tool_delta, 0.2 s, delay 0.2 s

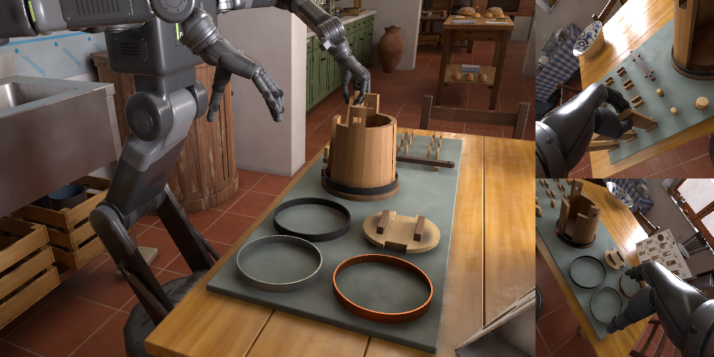R -49 222 781, 0 100 0, 100 0 9, 96, tips 15 -12 123, 21 106 124, 4 106 125, -13 107 122, -28 104 102. L 257 352 1367, -9 100 3, -91 -10 41, 9, tips 15 -34 124, 24 -58 125, 6 -58 125, -10 -40 63, -21 -39 57. Base. Camera 1315, -1 41 91, 100 2 0

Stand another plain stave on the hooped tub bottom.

R500500500 L500501483500500500491t502486495i499507497m500506497r500500495l500499496 B500500500
